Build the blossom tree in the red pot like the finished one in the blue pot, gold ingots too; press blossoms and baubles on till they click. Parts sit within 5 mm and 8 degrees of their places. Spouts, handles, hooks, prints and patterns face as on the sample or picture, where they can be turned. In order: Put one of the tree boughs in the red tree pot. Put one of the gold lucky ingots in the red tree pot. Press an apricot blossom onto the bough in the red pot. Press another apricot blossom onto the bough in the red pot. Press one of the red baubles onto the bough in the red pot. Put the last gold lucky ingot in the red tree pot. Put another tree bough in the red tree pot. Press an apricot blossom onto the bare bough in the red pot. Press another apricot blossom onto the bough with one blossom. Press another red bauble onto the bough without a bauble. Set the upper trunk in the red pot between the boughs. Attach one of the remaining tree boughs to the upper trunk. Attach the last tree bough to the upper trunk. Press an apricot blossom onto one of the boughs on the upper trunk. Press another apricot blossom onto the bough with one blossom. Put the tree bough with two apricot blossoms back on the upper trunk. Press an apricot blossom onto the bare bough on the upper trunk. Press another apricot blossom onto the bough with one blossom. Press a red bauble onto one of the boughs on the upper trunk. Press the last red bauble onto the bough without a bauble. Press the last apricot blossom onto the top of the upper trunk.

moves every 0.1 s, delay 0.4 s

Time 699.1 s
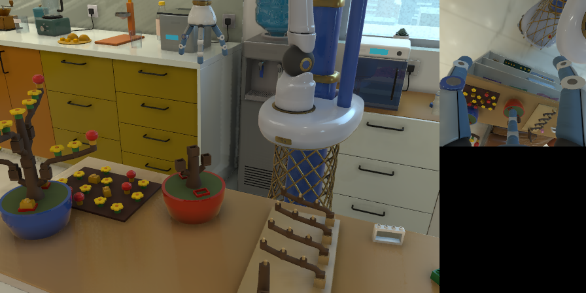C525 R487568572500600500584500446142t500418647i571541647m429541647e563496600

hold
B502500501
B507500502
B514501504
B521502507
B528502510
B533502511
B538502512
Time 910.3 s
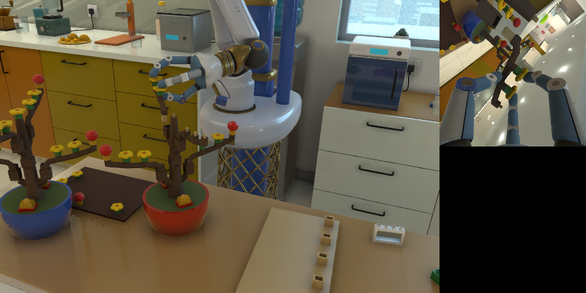C525 R467566475412520458491404473042t500471647i524515646m475516647e497507564

R500503501500494500500i490487495m514484493
R500503501500494500500t500522491m514484492
R500503500501494500500
R500502500501495500500m514483492
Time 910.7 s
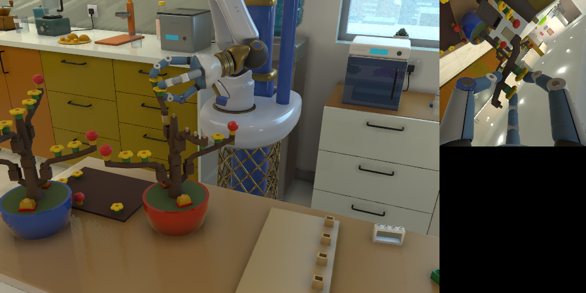C525 R467566475413520455492404472042t500471647i524514646m475516647e497507565

R500501501500496500500
hold
Rt500523491
Rt500523490m515483491
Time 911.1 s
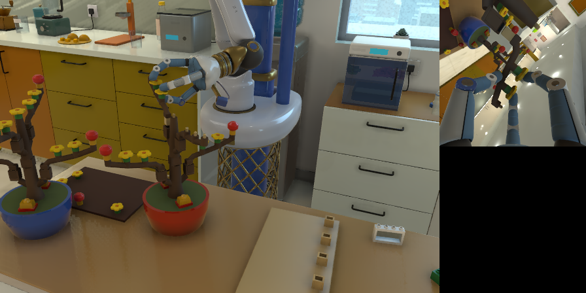C525 R467568475417520448495404471042t500471647i524514647m475515647e497505568

Rm515482491
R500500500
Rt500523490
Rt500524490i491487495
hold
Rm516481490
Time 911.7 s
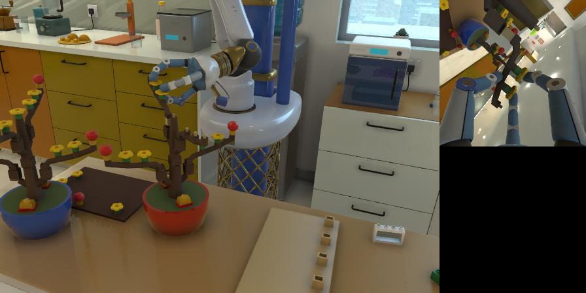C525 R467568475418520446495404471042t500471647i524514647m475515647e497504570

R499501500
R499502500i491486495
R500503500m516480490
R500503500t500525489
R500503500m516480489
R500503500i491486494
R500504500
R500504500m516479489
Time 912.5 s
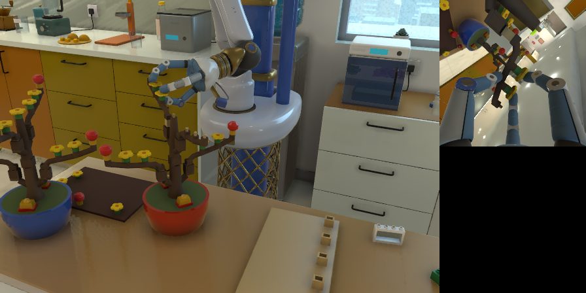C525 R467569475418520446495404471042t500471647i524514647m475515647e497505569

R500504501t500526489
R500504501m517479489
R500505500
R500505500t500526488m517479488
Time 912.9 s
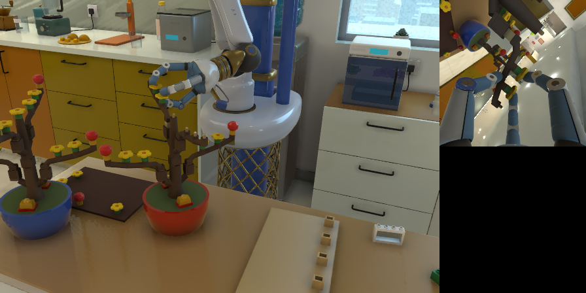C525 R467570475418520446495404471041t500471647i524514647m475515647e496505568

R499504500m517478488
Ri492486494e495502498
Rt500527488
R500500500
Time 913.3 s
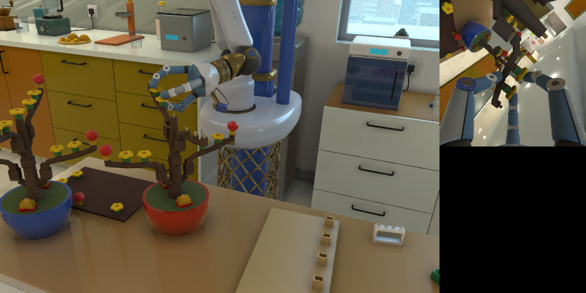C525 R467572475418520446495404471041t500471647i524514647m475515647e496506567

hold
Rm517477487
Ri492485494
Rm518477487
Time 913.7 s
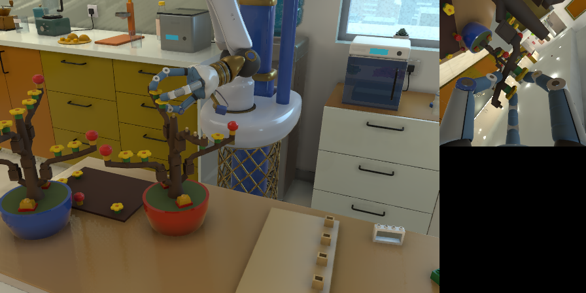C525 R467573475419520446495404471041t500471647i524514646m475515647e494507566

hold
Ri492485495
Rm518476487
Rt500528488
hold
Rm518476486
Ri492484495
hold
Rm519475486
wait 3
Rm519475485
hold
hold
Rm519474485
hold
Rm520474485
hold
hold
Ri493484494m520474484
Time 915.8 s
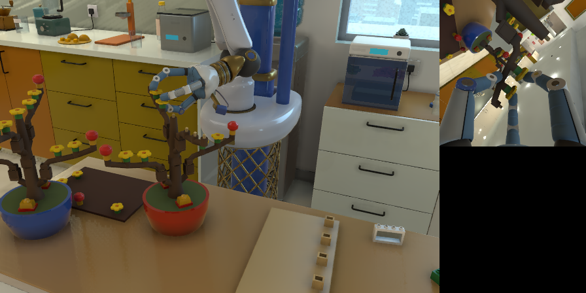C525 R467573475419520446495404471041t500471647i524514647m475515647e494507566

hold
hold
Rt500529487
Rm521474484
hold
hold
hold
Rm521474483
Ri493483494
Ri493483495m521473483
hold
Rm522473483
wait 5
Ri494483494m522473482
hold
hold
Rm523473482
hold
hold
hold
hold
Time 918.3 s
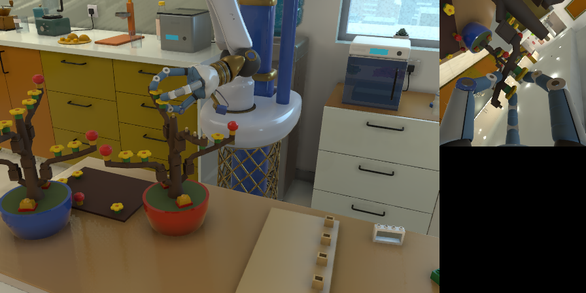C525 R467573475419520446495404471041t500471647i524514646m475514647e494507566

hold
hold
Rm523472482
Rt500529486
Rm523472481
Ri494483495
hold
Rm524472481
hold
hold
hold
hold
hold
hold
hold
hold
hold
Rm524472480
Rt500530486
hold
hold
hold
hold
Rm525471480
hold
hold
hold
hold
hold
hold
hold
hold
hold
Ri495483495
hold
hold
Rm525471479
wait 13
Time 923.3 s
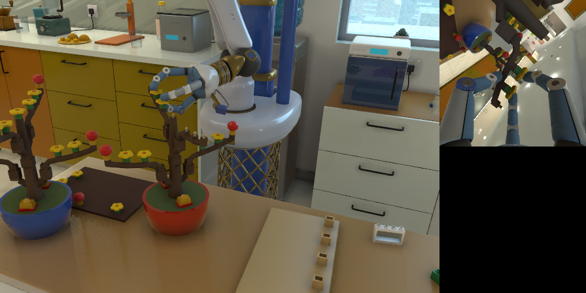C525 R467573476419520446495404471041t500471647i524514646m475514647e494507566

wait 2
Rt500530485
Rt500525487i499486496m521473481
Rt500519489i505489497m516475484
Rt500517490i508490497m514476485
Rt500516491i509492498m512478486
R500501499500500500500t500516492i510494499m510480488
Rt500515493i510495500m509481489
Rt500514495i511496501m508483491
Rt500514496i510497501m507484493
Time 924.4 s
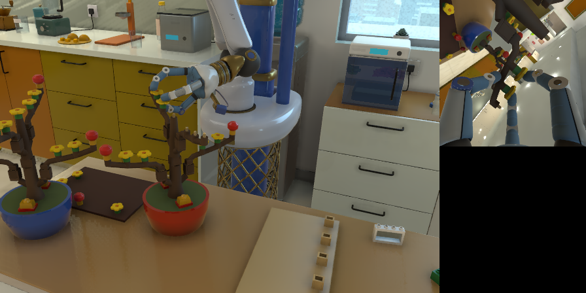C525 R467573476418520446495404471043t500468645i526513645m475512645e494507566

Rt500513497i510498502m506485494
Rt500511497i510499501m504486495
Rt500510497i510499501m503488496
Rt500509498i509500501m502489497
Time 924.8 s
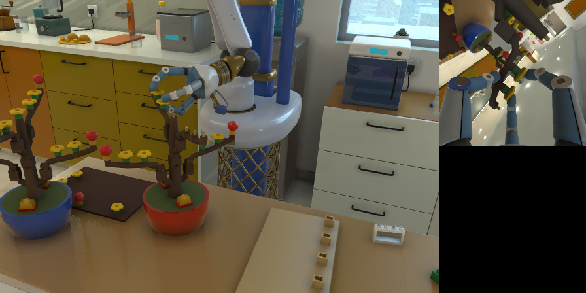C525 R467573476418520446495404472047t500467644i531514645m474512643e494507566

Rt500508499i509501501m500490498
Rt500507499m499491499
Rt500506499i510502501m498493499
Rt500505499i510503502m497494500
Rt500504499i509503501m496495500
R500500500t500503500i499504501m495496501
